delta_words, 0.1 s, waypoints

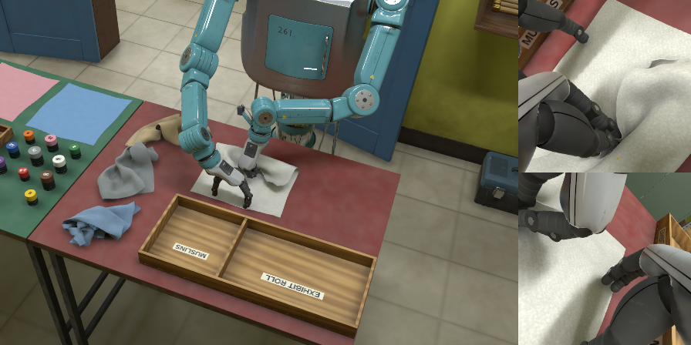R -9 1250 1150, -1 100 -4, 94 -1 -35, 83, tips 15 -2 125, 21 96 126, 4 97 126. L 54 1245 1266, 20 91 38, 43 -43 80, 0, tips 13 -45 124, 22 -48 125, 3 -50 127. Base. Camera 2025, 4 70 71, 100 -6 0

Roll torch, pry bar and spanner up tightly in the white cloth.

R left 12 up 11 away 6 tipaway 0 close 1t500503501i500499500m499500500 L down 1 near 1 tipaway 1 tipright 1t507469484i496521490m502513493 B500500500
